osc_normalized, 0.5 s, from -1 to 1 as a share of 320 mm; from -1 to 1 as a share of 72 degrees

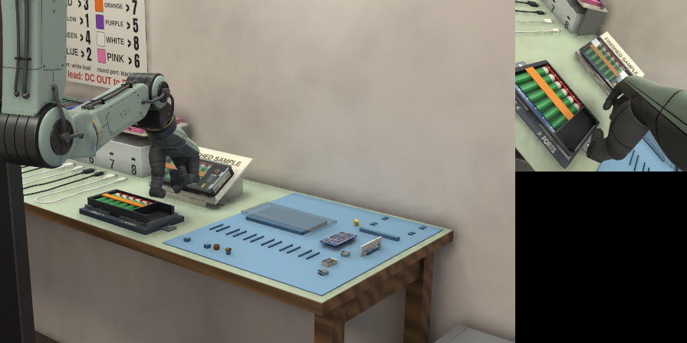R 120 374 55, 1 -11 -99, 16 98 -11, 28, tips 22 24 129, 22 89 130, 8 52 90, -13 48 80. Camera 739 -1201 596, -25 93 -28, 96 26 0

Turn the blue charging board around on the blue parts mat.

[0.278, -0.022, 0.003, 0.019, -0.016, 0.237, 0.51, 0.000, 0.000, 0.000, 0.000, 0.000, 0.000, 0.000, 0.000, 0.000, 0.000, 0.000, 0.000]
